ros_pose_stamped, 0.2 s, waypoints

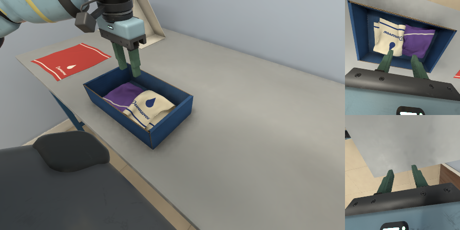R 466 -289 152, 1 0 -100, 100 -1 1, 46. L 439 386 148, 0 0 -100, 0 100 0, 46. Base. Head 40 47. Camera 220 52 374, 52 44 -73, 64 -77 0
right_pose: {position: {x: 0.4661, y: -0.2886, z: 0.1521}, orientation: {x: 0.709, y: 0.705, z: 0.005, w: 0.003}}
right_gripper: {position: 0.0457}
left_pose: {position: {x: 0.4386, y: 0.3863, z: 0.1484}, orientation: {x: 0.000, y: -1.000, z: 0.000, w: 0.001}}
left_gripper: {position: 0.0462}
base: {forward: 0.0000, left: 0.0000, turn_left: 0.000}
head: {pan: 0.698, tilt: 0.821}

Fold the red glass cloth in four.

right_pose: {position: {x: 0.4663, y: -0.2889, z: 0.1520}, orientation: {x: 0.709, y: 0.705, z: 0.005, w: 0.002}}
left_pose: {position: {x: 0.4385, y: 0.3693, z: 0.1484}, orientation: {x: 0.000, y: -1.000, z: 0.000, w: 0.001}}
base: {forward: 0.0000, left: 0.0145, turn_left: 0.000}
